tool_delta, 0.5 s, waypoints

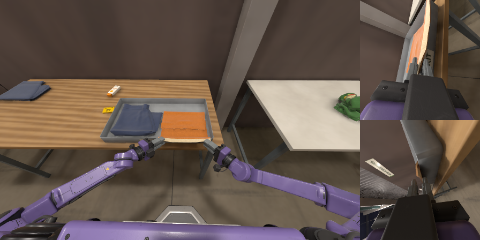R 144 571 332, -62 16 77, -1 98 -20, 16. L -100 572 346, 70 28 66, -2 93 -37, 16. Base. Camera 645, 0 75 66, 100 0 0

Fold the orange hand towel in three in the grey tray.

R511502512500500500487 L495503503500500500486 B500500500
